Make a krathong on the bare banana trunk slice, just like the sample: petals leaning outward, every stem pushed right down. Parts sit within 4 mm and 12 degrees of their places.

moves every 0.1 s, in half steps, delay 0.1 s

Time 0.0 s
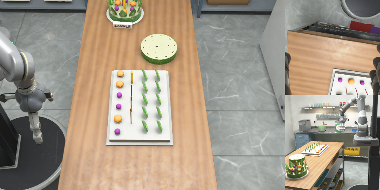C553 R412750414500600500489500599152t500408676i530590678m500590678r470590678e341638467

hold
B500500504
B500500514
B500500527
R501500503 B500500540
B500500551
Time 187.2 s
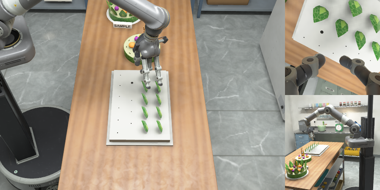C553 R504772497477597499541509409025t500474676i530625657m500524678r470622659e429670522

R500512423504574502500
R499514425504574500500
R499516425503576499500
R498516422503576499500
R497516424503574497500
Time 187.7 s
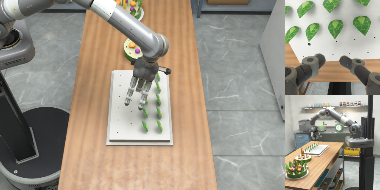C553 R504777474485597519463512408025t500474676i530625657m500524678r470622659e433678507

R497516424504574495500
R498516427502576495500
R496518426502576496500
R497522429502574496500
R497524429500574496500
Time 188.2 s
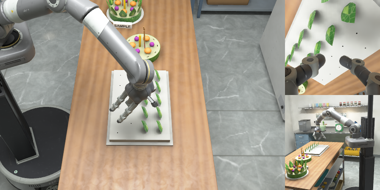C553 R504781456502596526415516450025t500474676i530625657m500524678r470622659e432680499

R496524435500566496500
R497522448500554496500
R500520467499538497500
R499516482498520499500
R499508493498508499500
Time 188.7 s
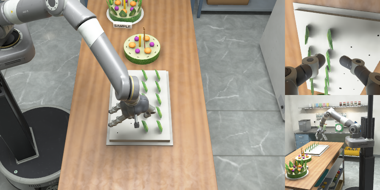C553 R504788441518596522402518499025t500474676i530625657m500524678r470622659e433683495

hold
hold
hold
R504508502
R505516502
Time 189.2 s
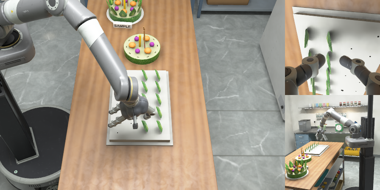C553 R504788441518596521402519500025t500474676i530625657m500524678r470622659e433682496

R510528502
R513538501498500499500
R513546501
R512544503
R509532500
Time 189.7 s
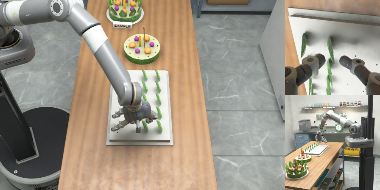C553 R507799442518596521402519499025t500474676i530625657m500524678r470622659e436690495

R504520500
R502510501
R502504501
hold
hold
Rt500505500m500497501r500503497
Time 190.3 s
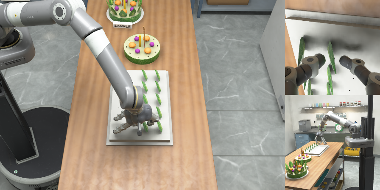C553 R508802442518596521402519500025t500474676i530625657m500524678r470622659e437692494

Rt500506500m500496501
Rm500495500
Rt500506500m500494500r500503497
Rt500506500m500494500
Rt500506500m500494500
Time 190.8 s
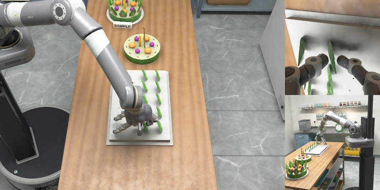C553 R508802442518596521402519500011t500482676i530625657m500517679r470621661e437692494

Rt500506500m500494500
Rt500506500m500494500
Rt500501499m500498499
Rt500503498i500499501m500494497r500503497
Rt500506497i500496504m500490495r500500499
Rt500509496i500491507m500487494r500496503
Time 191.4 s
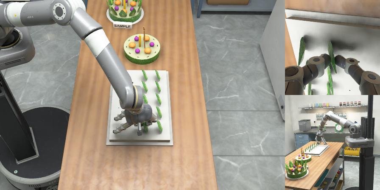C553 R508802442518596521402519500004t500485676i530625657m500513679r470620661e437692494

R498498499i500491507m500488495r500494505
R498490499i500492506r500495504
R500480500i500492506r500496503
R500470500i500492505
R499466502i500492505r500497502
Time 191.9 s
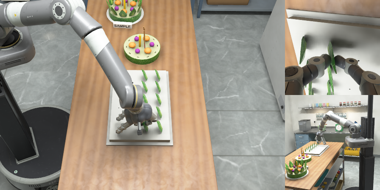C553 R508799442519596520402519500002t500486676i530611668m500512678r470611668e436690495

R500468500i500492505
R500476500i500492505
R500488500
Rr500499501
hold
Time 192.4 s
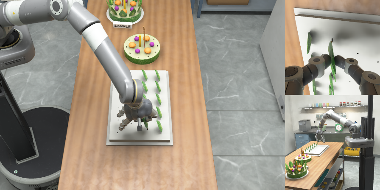C553 R508793442518596520402519500002t500486676i530600674m500512678r470608670e435687495

hold
R499488502
R498474504500496500500
R497456512500486500500
R496442523500474500500
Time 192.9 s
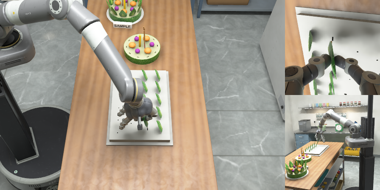C553 R508789442518596521402519497002t500486676i530600675m500512678r470606672e434684496

R495436540500454500500
R493436554499438502500
R493446560499430502500
R493458565502426501500
R493466565502424501500
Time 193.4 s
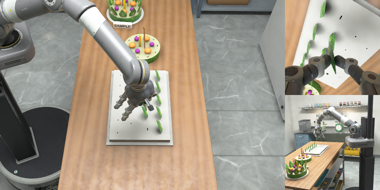C553 R506773455506596526416519449002t500486676i530600675m500512678r470606672e430677499

R493472565501424503500
R494476567501424503500
R493482569502424501500
R492484567502424501500
R492486567501424503500
